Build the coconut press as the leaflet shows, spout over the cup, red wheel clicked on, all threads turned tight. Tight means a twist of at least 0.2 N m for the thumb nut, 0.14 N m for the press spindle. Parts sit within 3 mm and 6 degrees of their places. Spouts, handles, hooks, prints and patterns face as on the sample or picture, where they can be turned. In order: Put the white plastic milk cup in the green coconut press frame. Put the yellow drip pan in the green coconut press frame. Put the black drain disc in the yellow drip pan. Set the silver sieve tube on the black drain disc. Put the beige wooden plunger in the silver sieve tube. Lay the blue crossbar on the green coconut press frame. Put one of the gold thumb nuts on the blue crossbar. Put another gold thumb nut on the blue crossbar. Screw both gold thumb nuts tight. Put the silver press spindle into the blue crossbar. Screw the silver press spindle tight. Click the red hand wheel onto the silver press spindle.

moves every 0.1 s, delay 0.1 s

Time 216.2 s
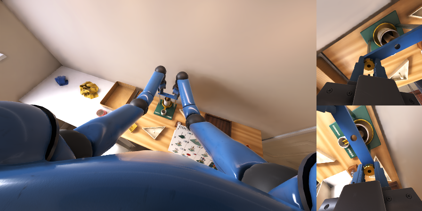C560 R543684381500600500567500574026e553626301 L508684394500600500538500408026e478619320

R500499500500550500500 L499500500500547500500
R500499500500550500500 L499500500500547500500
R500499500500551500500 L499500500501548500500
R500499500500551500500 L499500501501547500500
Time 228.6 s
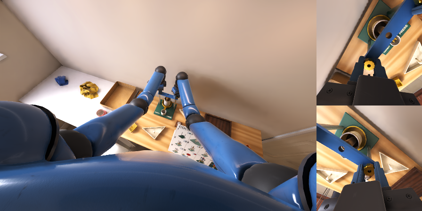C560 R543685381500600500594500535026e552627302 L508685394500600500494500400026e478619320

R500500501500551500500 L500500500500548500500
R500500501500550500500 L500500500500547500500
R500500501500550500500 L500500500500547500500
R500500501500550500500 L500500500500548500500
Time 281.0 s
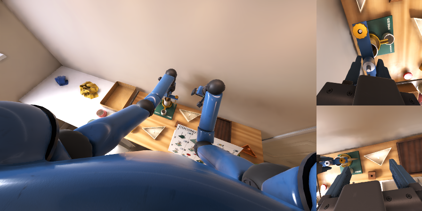C560 R575649359506591541593511464094e564644272 L525683387500600500431500428038e487618317

L490466498503496498500
L480474495506494497500
L469487494511492495500
L462500492513490493500
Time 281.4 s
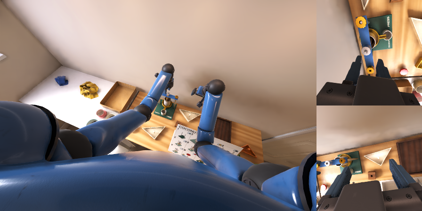C560 R575649359506591541593511464094e564644272 L519670386504600508436509424038e482624313

L460509492514489492500
L459516492512489494500
L457522491508487496500
L455526490504485497500
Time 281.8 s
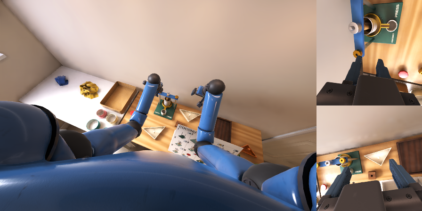C560 R576649359506591541593511464094e564644272 L501675383510595528451529418038e469639296

L455529489500485497500
L456531489499485498540
L456532489499484499540
L457533489499484499540
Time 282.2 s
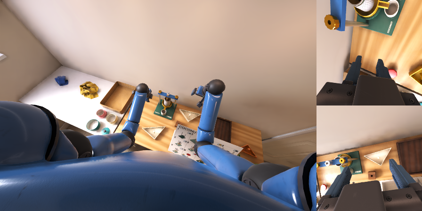C560 R575649359506591541593511464094e564644272 L481688378507595531473532409038e460646284

L458533489498485498540
L458534489496485499531
L459534490493485500500
L462533490490487500500
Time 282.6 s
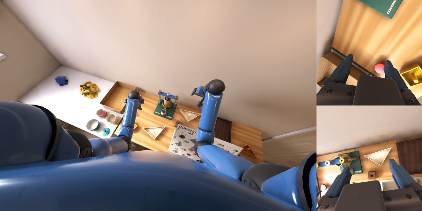C560 R576649359506591541593511464094e564644272 L462704373502596527496527404078e455648277

L465530490487489500500
L467530490485490500500
L468532491486490500500
L475532492489492500500
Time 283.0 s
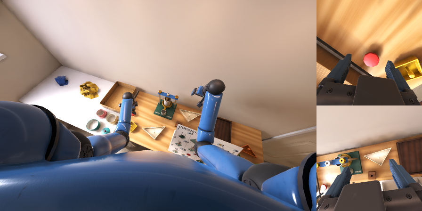C560 R575649359506591541593511464094e564644272 L447718368500600507514507401084e452646284

L486528495494495500500
L494519498
L499508500
hold
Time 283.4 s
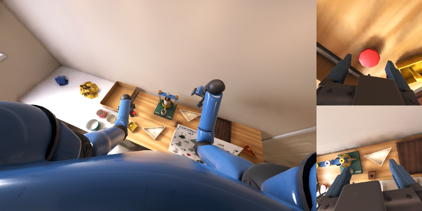C560 R576649359506591541593511464094e564644272 L441729366500600499520499402084e450643292

hold
hold
L500500500500504500500
L500501499500508500500
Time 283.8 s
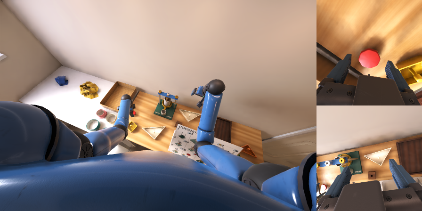C560 R575649359506591541593511464094e564644272 L441729367500600500519500402084e449643292

L500501499500510500500
L500502499500510500500
L500508499501506500500
L500514500
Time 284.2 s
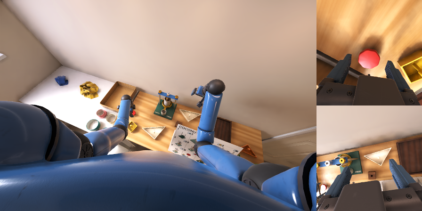C560 R575649359506591541593511464094e564644272 L441730366500600500505500400084e449643292

L500515500500500500500
L500513500
L500507500
hold
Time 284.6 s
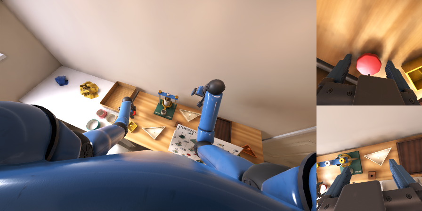C560 R576649359506591541593511464094e564644272 L441736366500600500505500400084e449641295

L500500499
L500500499500500500464
hold
L500501500
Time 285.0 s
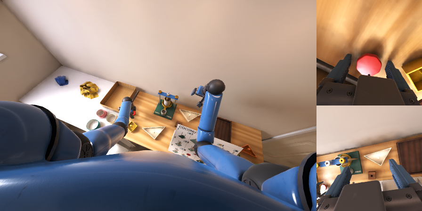C560 R575649359506591541593511464094e564644272 L441736366500600500505500400084e449641296

L500501500
hold
hold
hold
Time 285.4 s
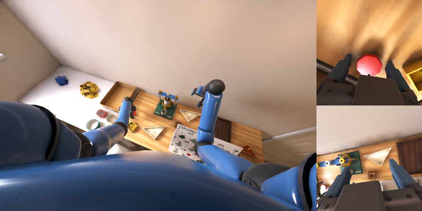C560 R576649359506591541593511464094e564644272 L441737366500600500505500400080e449641296

hold
hold
hold
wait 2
L502487500501499500500
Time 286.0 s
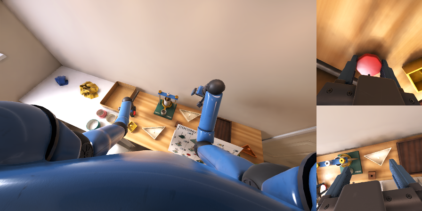C560 R575649359506591541593511464094e564644272 L441737366500600500505500400056e449641296

L507473502502499500500
L518465506507498500500
L529461509512496500500
L535461511516496499500
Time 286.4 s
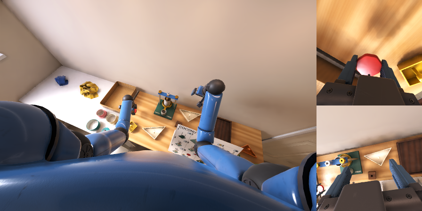C560 R576649359506591541593511464094e564644272 L447725368499600508508508401056e451644288

L538462512517496497500
L540464511512495495500
L541464510507495495500
L541465510503495495500
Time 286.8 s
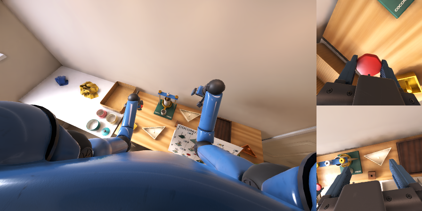C560 R575649359506591541593511464094e564644273 L464708373502596528516528405056e455648277

L541465510501495495500
L542465509500495495500
L542465509499495495500
L542466509499495495500
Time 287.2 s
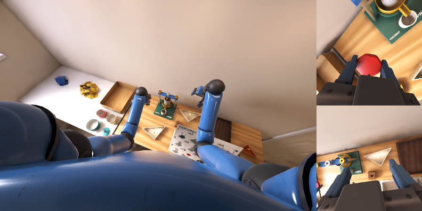C560 R576649359506591541593511464094e564644272 L482692377507595530525528407056e459646281

L543468509499495495500
L544470509495495497500
L543472509491495499500
L542476509487496502500
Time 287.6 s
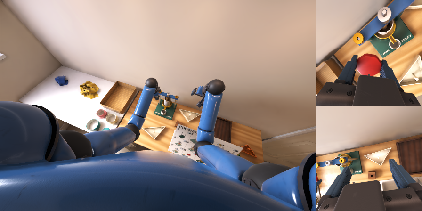C560 R576649359506591541593511464094e564644272 L502678382509596526534521408056e467642292

L541480509484496505500
L541485509485496505500
L539492509488497505500
L527503506493498503500
